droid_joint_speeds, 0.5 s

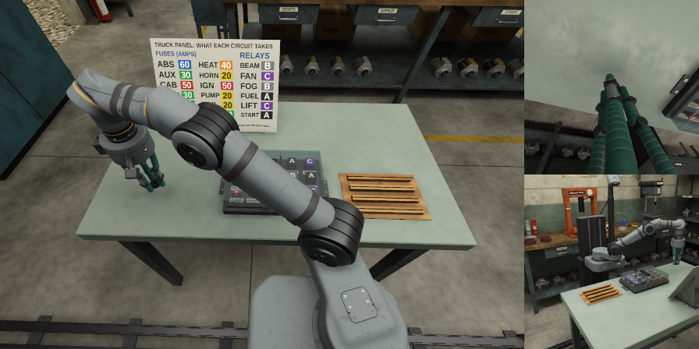R joints -17 -50 52 44 -32 101 -29, 402 490 67, 1 0 -100, 90 -43 1, 24. Torso joints 622. Base. Head 2 54. Camera 13 172 647, 59 2 -81, 3 -100 0

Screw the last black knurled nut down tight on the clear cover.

[0.54, -0.32, -0.44, 0.56, 0.09, -0.16, -1.14, 0.88, 0.000, 0.000, 0.000, 0.000, 0.00, 0.00]
